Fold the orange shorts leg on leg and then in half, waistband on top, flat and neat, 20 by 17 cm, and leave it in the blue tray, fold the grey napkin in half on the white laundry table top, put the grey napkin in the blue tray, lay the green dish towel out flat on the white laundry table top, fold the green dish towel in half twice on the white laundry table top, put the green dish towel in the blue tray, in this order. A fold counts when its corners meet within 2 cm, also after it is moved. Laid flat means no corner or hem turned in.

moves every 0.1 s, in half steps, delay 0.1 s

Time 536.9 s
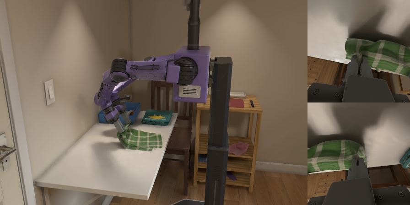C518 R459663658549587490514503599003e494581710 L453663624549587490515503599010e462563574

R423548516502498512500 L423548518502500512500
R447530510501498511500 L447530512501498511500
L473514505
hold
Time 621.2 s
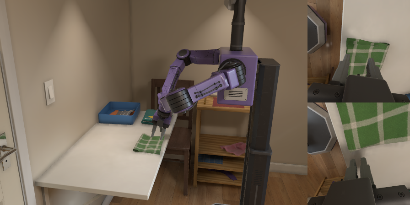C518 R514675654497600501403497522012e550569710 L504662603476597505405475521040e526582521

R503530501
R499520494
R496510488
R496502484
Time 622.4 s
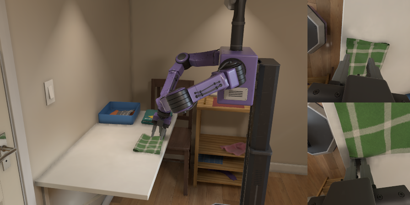C518 R513681651500600500402500522012e549574706 L504661603476597505405475521040e526582521

R500500496 L498518510499500489490e496516514
R498500492 L495536521497500481480
R497500490 L493550529495500473500
R498502492 L491552530495500473497
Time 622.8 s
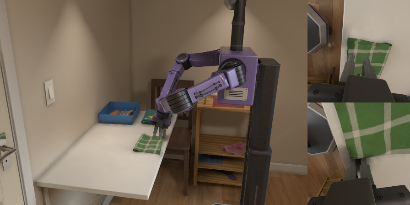C518 R513681650499600500402499522012e549574706 L504664604481598504404480521020e525584523

R498506496 L495550525495500478500
R501510497 L500546521498500483497
R500512500 L502542517498500488500
R502510499 L503540514498500488500
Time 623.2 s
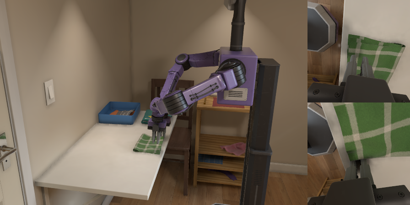C518 R513682649500600500402500522012e548575705 L503673609494600501403494522014e523588531

R500508500 L500528509
hold
hold
hold
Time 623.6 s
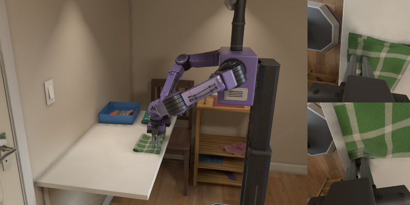C518 R513683649499600500402499522012e548575704 L503678610500600500402500522014e523591536

L497514499
L497524499
L500528500
L500522500
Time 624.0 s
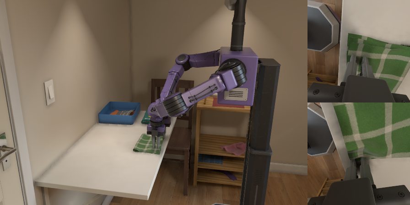C518 R513683649499600500402499522012e548575704 L503681610500600500402500522014e523592536

L501512497
L499506494
L501502493
L500504491
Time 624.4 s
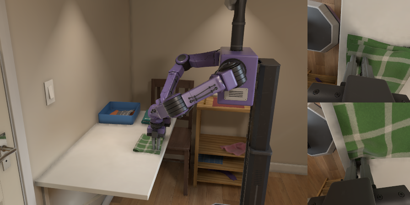C518 R513683649499600500402499522012e548575704 L503682610500600500402500522014e523593536

L502504490
L501504488
L501502488
L501502488
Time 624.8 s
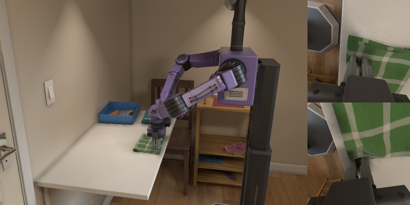C518 R513683649499600500402499522012e548575704 L503682609500600501402500522014e523592535

hold
hold
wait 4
L500504496
L499504494
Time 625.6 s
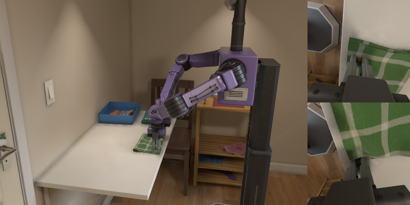C518 R513683649499600500402499522012e548575704 L504682608500600500402500522014e524592534

R500506500 L500502491
R501500502
R502492504
R503480514
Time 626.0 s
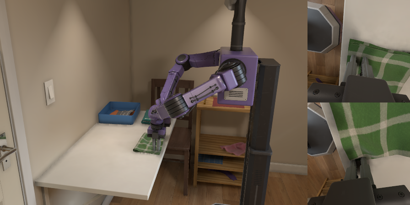C518 R513683649499600500402499522012e548575704 L504682607500600500402500522014e524592533

R504468520500500500504
R500456518
R494450505500500500503
R488460490
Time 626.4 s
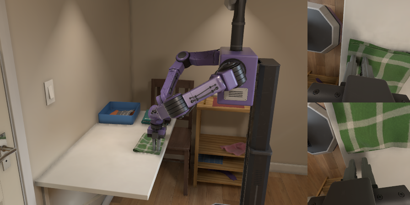C518 R514677652499600500402499522018e549571707 L504682607500600500402500522014e524592533

R487474480e496492493
R489486474 Le504508500
R491492478
R492494484
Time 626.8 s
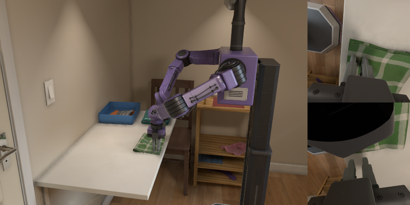C518 R511673649499600500402499522018e549569707 L504682607500600500402500522014e524592533

R495496491500500500503 L500502500
hold
hold
hold
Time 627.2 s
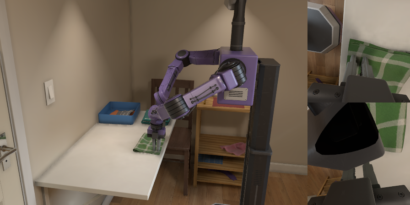C518 R511672647499600500402499522021e548569705 L504682607500600500402500522014e524593533

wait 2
R496498500500500500507 L500494500
R491494500500500500515 L497482499500500500522
R486490499 L487460500
R483488498500500500516 L473442501500500500527
R475490500 L464446501
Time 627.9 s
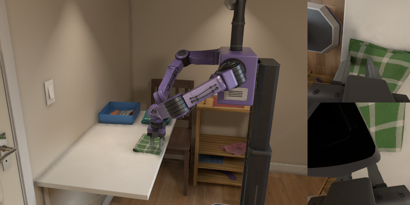C518 R510671647499600500402499522036e548568705 L503680607500600500402500522036e524591532

R468492499500500500516 L460460501500500500516
R462494500 L457476500
R461494498500500500516 L455480501500500500516
R459494499 L457480500
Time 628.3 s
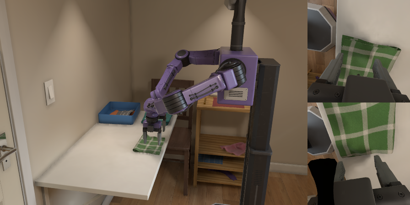C518 R505670647500600500402500522068e547568703 L497672607500600500402500522069e522587533

R463494499 L460480501
R474496498 L473486501
R487498500 L487494500
hold
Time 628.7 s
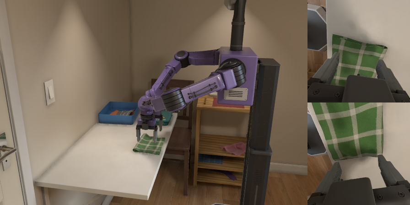C518 R498669647500600500402500522084e546569700 L490669607500600500402500522085e521585534

hold
hold
R499520498500500500496e500520496 L489520501500500500496
R497540499e498534488 L480540501
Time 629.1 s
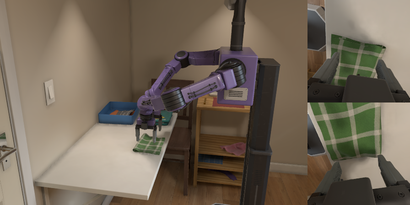C518 R498669647500600500402500522084e546569700 L489669607500600500402500522082e521585534

R495552498e501542486 L479552502
R489546501 L484548504
R489540501 L492540502
R490534503 L496534502
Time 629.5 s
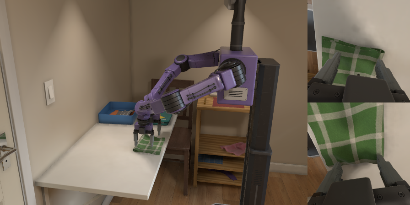C518 R496676647500600500402500522080e546575698 L486677607500600500402500522081e521588538

R494530501 L496528500
R494524501 L496524500
R496522502 L498520501
R497518504 L500514500
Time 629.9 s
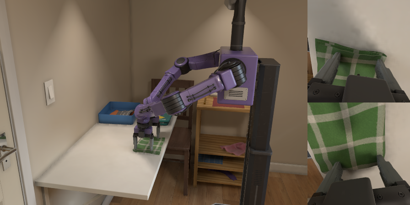C518 R495681647499600500402499522080e546579695 L485682607500600500402500522081e522591540

R499512503 L500508500
L500506500500500500497
L500506500500500500490
hold
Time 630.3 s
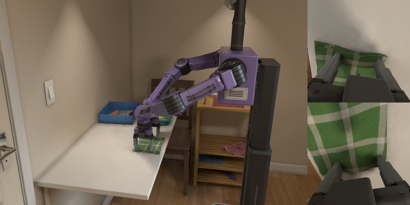C518 R495682647500600500402500522080e546580695 L485682607500600500402500522079e522592541

L497506499500500500509
hold
hold
L500504500
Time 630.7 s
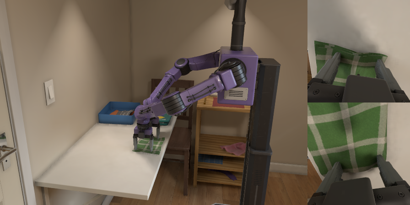C518 R495682647500600500402500522080e546580695 L485682608500600500402500522080e522592541

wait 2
R503504501 L504504498
R509504500 L508504498
R517504498 L516504496
R525504496 L522504495
R529504494 L528504492e508508480
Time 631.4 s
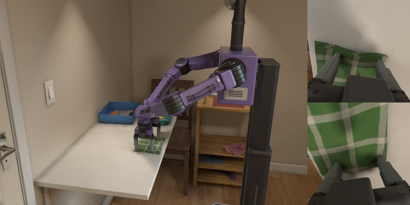C518 R496682647500600500402500522080e546580695 L487682607500600500402500522080e522592540

R530504493 L529504491
R530504493 L529504491
R530504493 L529504491
R530504493 L528504492
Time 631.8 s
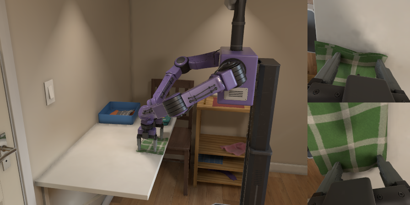C518 R501682646500600500402500522080e546578697 L491682606500600500402500522080e523592537

R529504496e504500512 L528504492
R525504496e503502510 L524504494
R520504496 L519504497
L512504498
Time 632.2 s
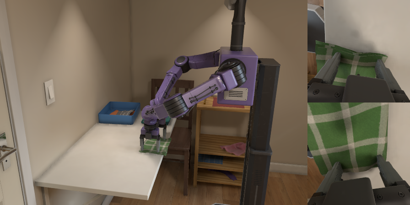C518 R505682645500600500403500522080e546577698 L495682605500600500402500522080e524592535

R507504501
hold
hold
R503490501 L504492498
R503476501501500502490 L504478498501500502490
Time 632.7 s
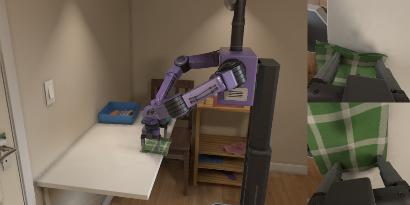C518 R506682645500600500402500522080e546577699 L496682605500600500402500522080e524592534

R504460500502500508490 L505462497502500508490
R509452500503500514495 L508454498504500516492
R512450498504500520496 L512450496504500520496
R515454499506500524497e503452514 L515454494506500524500
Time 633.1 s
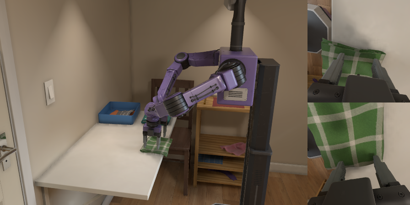C518 R507676645494600501403494522065e546572701 L497676605494600501403494522064e524590531

R518464500509500529500e502460508 L519464492506500529497
R523476497510500536496 L523476492507500535492
R529484496510500540500 L530484493508500541500
R532486492509500543496 L532486492509500543496e519510467
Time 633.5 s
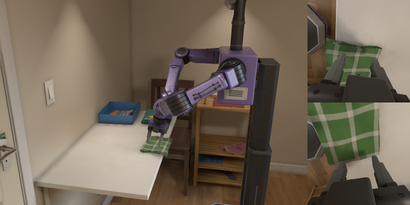C518 R510670645477597506405476521058e546564702 L500671604477597505405476521058e525586525

R532486492509500543500 L534486491509500543500
R531486495509500543496 L532486492509500543496
R530484493509500543500 L532484492510500545500
R531486495509500543500 L532486492510500545500
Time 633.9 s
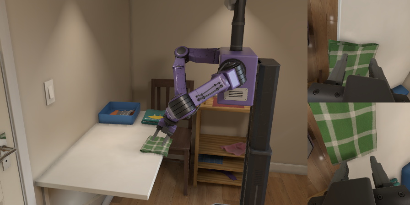C518 R516668644453588511414452519050e545563700 L506668602453588510414452519050e528588519

R533494494509500543500 L534494491510500545500
R536504495509500543500e492558459 L537504492509500543500e514534504
R537512492510500545500e496574457 L537512492509500543500e515542510
R537514492510500545497e502586456 L537512492510500545497
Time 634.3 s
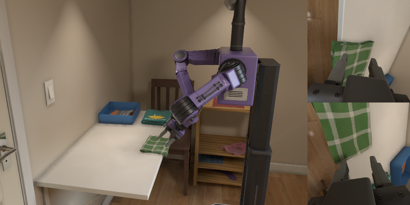C518 R521667643433573515429431516050e544568694 L512667600433573515429431516050e530591518

R537514492510500545500e508592460 L538512491510500545500
R539512493509500543500 L540512490510500545500
R539512493509500543500 L540512490510500545500
R539512493509500543500 L538512491512500544500
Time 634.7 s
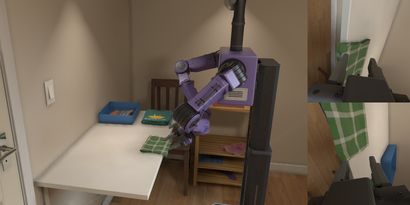C518 R528669641417552519449415512047e545583687 L518670599417552518449415512047e533599522

R530522493510500540500 L531522495510500540500
R524534494508500537500 L523532497508500537500
R519542497509500534500 L519542497506500533500
R517546498508500532500 L516546496507502530500
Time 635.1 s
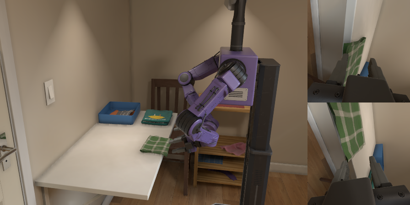C518 R533674640407531521470405507047e551600684 L523674598407530520470405507047e537608527

R517546498507500530500 L516546496507502530500
R517544498506498529500 L516544496506500529500
R512530498504498520500 L512530496504500520500
R506516499 L506516499
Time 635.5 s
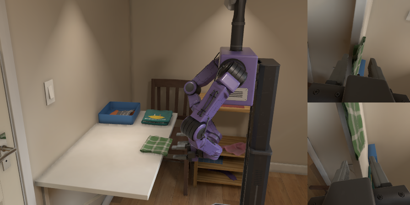C518 R535681640404515522486401504047e561614681 L526681597403515522486401503047e543617533

hold
hold
hold
R474502507 L473504505
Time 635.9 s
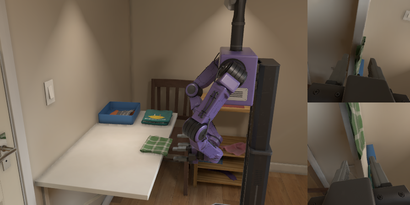C518 R536683640403510522490400503047e564616680 L527683597403510522490401502047e545620535

R450504513 L449508511
R438504515 L439510512e480486513
R446504513 L447508512
R457502509 L459504508
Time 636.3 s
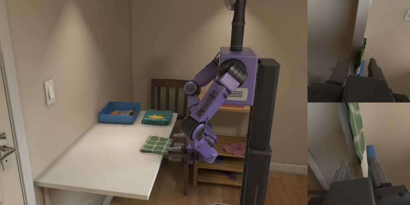C518 R529683642403510521491400502047e560613677 L519684598403510522490400502047e543618536

R467500506502500499492 L466500509500500500492
R478496505 L476496506
R488494504500500500491 L486494503500500500483
R496494502 L496492500
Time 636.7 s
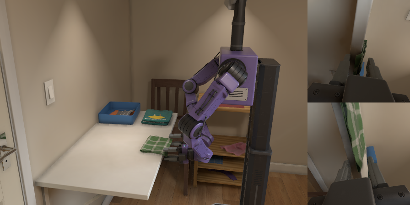C518 R523683643403510521490400502031e557609675 L514684600403510522490400502030e541617538

R502496499500500500491 L500492500500500500491
R504496498 L504492500
R504498500500502500493 L504494500500500500493
L504496500
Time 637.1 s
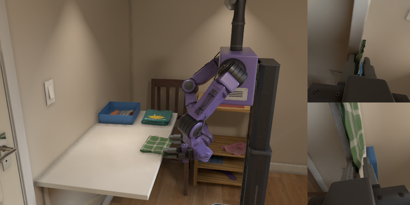C518 R523682643403510521490400502014e557609676 L514683600403510522490401502014e540616537

R503500501500500500494 L502496499500500500493
R502502499 L502498499500500500495
R502502499500500500495 L502500499500500500495
R502502499
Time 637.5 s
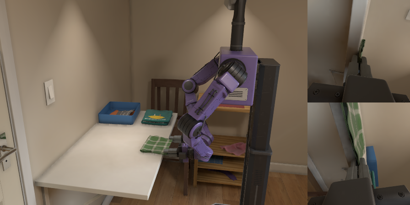C518 R524682643403510522490400502004e557609676 L514682600403510522490401502008e540616537

R502502499 L500504500
hold
L500502500
hold
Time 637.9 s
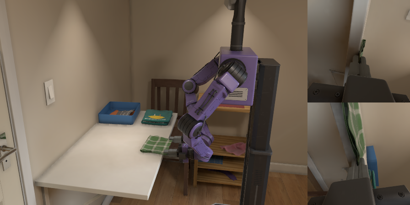C518 R524683642403510522490400502004e557609676 L514683599403510522490401502004e540616537

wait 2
R496492502498500492500 L498492501499500494500
R495484503497498486500 L496486502497500486500
R492476502497498481500 L494478501497498481500
R492474502496500480500 L494476501496498480500
